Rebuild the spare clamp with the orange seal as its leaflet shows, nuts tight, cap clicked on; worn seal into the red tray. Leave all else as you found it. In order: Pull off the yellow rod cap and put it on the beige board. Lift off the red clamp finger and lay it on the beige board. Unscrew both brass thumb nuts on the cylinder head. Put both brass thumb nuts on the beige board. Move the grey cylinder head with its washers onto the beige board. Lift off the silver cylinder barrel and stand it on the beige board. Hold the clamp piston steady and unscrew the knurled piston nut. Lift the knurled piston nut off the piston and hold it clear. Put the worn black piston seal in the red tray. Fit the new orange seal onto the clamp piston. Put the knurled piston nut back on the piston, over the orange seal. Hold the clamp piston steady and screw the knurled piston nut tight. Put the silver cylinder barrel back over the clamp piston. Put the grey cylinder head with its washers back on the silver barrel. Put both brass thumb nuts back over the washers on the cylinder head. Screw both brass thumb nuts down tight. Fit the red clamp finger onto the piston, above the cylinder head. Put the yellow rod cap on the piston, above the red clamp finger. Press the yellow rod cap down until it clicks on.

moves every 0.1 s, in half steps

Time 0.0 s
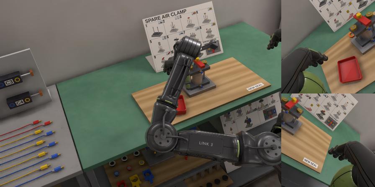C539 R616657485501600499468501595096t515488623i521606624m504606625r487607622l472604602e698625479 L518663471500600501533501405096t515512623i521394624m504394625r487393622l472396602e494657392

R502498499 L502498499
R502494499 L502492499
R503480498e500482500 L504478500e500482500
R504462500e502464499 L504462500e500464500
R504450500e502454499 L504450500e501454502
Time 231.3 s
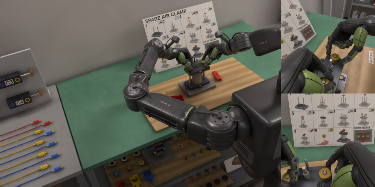C539 R552688531438578500499500600021t515522624i515572625m506543574r490540566l478539559e658649514 L537686524556578471453501412000t515464623i518450622m507455562r490457556l478458551e476659446

Lt501489497i500505498
hold
L492500503
L483502506500496504500t500497499i500497501m500500502r500501502l500501501
L475502509500494504500t498509501i498485503m500501506r500503504l501502505
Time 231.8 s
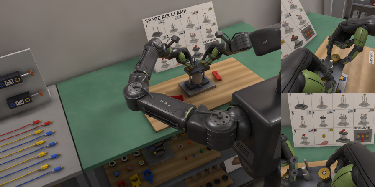C539 R552688531438578500499500600021t515522624i515572625m506543574r490540566l478539559e658649514 L536685524556578471453501412000t518462623i518450622m507455564r490458557l478459552e476659446

L475504509t497517502i497477504m500503508r500501506
Lt496517501i497477503m499501508r500501504l501501506
L484510507t498512500i497476503
Lt500504500i497480502m500499503r500500502l500500502
Li499497500m500500502r500500502l500500502
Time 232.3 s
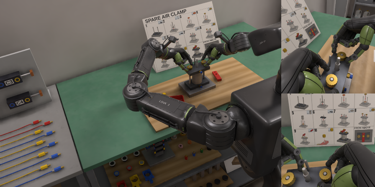C539 R551689532438579499499500600021t515522624i515572625m506543574r490540566l478539559e658649514 L533687526555578472455500411026t515480624i514421625m506456573r490459563l479461559e476659446

Lt500499500i500504500r500500502l500500501
Lt500499500i501507500r500500502
hold
hold
hold
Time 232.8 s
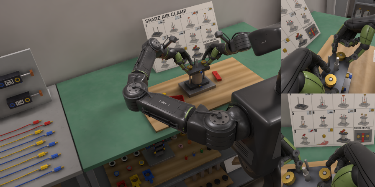C539 R552688531438578500499500600021t515522624i515572625m506543574r490540566l478539559e659649514 L533686526555579472455500411022t515479624i515427625m506457574r490459565l479461560e475659445

hold
hold
L501498496500486500500
L500498496500472500500
L499498493501458503500
L499498491501450503500e470468451
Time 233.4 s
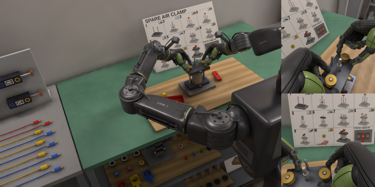C539 R552688531438578500499500600021t515522624i515572625m506543574r490540566l478539559e659649514 L533687526559579483473500404022t515479624i515427625m506457574r490459565l479461560e471657440

L499496491500446500500e476458453
L499498493500446500500e485448462
L501500492500448500500
L504496491500450500500e500460485
L506496491500448500500e499486493
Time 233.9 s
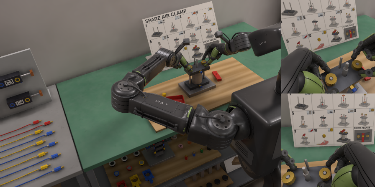C539 R552688531438578500499500600021t515522624i515572625m506543574r490540566l478539559e659649514 L533687525560579513521500402022t515479624i515427625m506457574r490459565l479461560e467645430

L502498494500448500500e504496506
L501498496500454500500
L503496497502464501500
L503496499502480501500
L501498498500494500500
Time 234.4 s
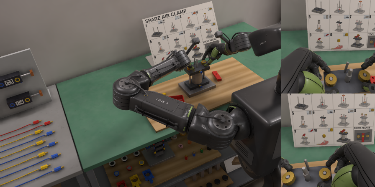C539 R552688531438578500499500600021t515522624i515572625m506543574r490540566l478539559e658649514 L533686525551579534554501416022t515479624i515427625m506457574r490459565l479461560e469644432

L501498498
hold
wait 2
Lt500498500i500504500
Lt500495500i500507500
Lt501493499i501508499m500500499r500500499l500500499
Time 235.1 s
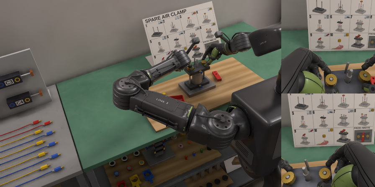C539 R552688531438578500499500600021t515522624i515572625m506543574r490540566l478539559e659649514 L533687525551579533554500416016t515476624i515432625m506457574r490459565l479461560e469644432

Lt500494500i500505500m500500501r500500501l501500500
Lt500497500i499500500m500500501
Lt499501501i499501500
Lt500492498i501511497m500500498r500500498l500500499
Lt501482494i503520493m500500497r500500497l500500497
Lt502477492i504524491m500500497r500500497
Lm500500497r500500497l501500497
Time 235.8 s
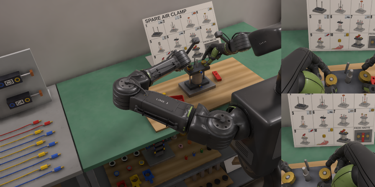C539 R552688531438578500499500600021t515522624i515572625m506543574r490540566l478539559e659649514 L533687525551579533554500416010t515471624i515436625m506457572r490460563l479461557e469644432

Li504522492m500500497r500500497
Lt502486496i503515496m500500497r500500497l501499498
Lt501491498i501510498m500500497r500500497l500500498
L503498499i501511497m500500497l500500498
L503498499500504500500m500500497r500499497l500500498
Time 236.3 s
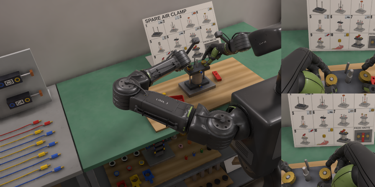C539 R552688531438578500499500600021t515522624i515572625m506543574r490540566l478539559e659649514 L533686525551579533554500416010t515471624i515435625m506457567r490460559l479460554e469644432

L503498499500510500500m500500497l500499498
L502498501501516498500
L502500501501520498500t501489497i502512496m500499498r499499499l500499499
L501498498500522500500i502513497r499499499l500499499
L501498498500524500500t501488497m500499499
